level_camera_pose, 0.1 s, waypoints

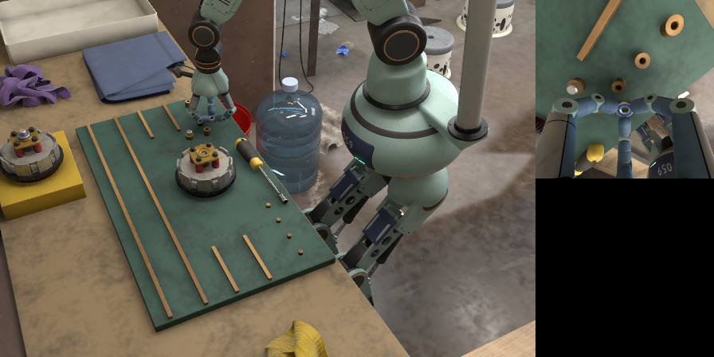R -140 900 1224, 0 100 0, 81 1 59, 19, tips 0 -18 132, 15 8 132, -15 8 133. Base. Camera 940, 0 67 74, 100 0 0
R465725556500600500581501559019t500500500i500500500m500500500 B500500500

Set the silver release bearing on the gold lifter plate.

R465712553500600500580500560005t500505497i494497496m507496496
